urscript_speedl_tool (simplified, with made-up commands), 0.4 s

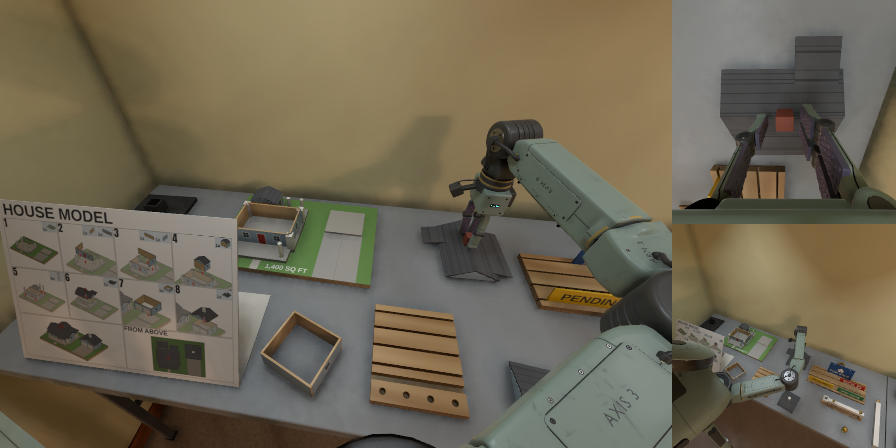R 329 488 507, 0 100 0, 13 0 99, 41. Base. Camera 1317, 0 67 74, 100 0 0

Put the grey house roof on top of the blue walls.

speedl(in_tool([0.000, 0.000, 0.016, 0.00, 0.00, 0.00]), a=5)
rq_move(254)
set_base([0.000, 0.000, 0.000])
